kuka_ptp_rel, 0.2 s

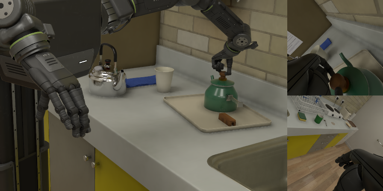R joints 23 89 -2 119 -98 77 -150, 447 -387 337, 0 0 -100, 100 0 0, 81, tips 13 -10 103, 18 89 104, 3 90 105, -11 90 102, -24 88 86. L joints -54 120 -23 56 128 -66 122, 262 739 140, 0 0 -100, 90 -43 0, 14, tips 14 -20 91, 14 -56 91, 6 -37 58, -8 -34 52, -17 -33 47. Torso joints 848. Base. Camera 946 -929 626, -50 80 -31, 84 54 4

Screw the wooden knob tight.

R: PTP_REL {A1 1.51, A2 -1.56, A3 -0.51, A4 0.04, A5 -0.86, A6 1.66, A7 -0.13}
L: PTP_REL {A1 -0.02, A2 -0.06, A3 -0.02, A4 0.63, A5 -0.73, A6 1.17, A7 -0.46}
L: GRIP(0.0)
L: SET_middle({middle_x 0.0, middle_y 0.0, middle_z -1.2})
L: SET_little({little_x -0.5, little_y 1.0, little_z -0.4})
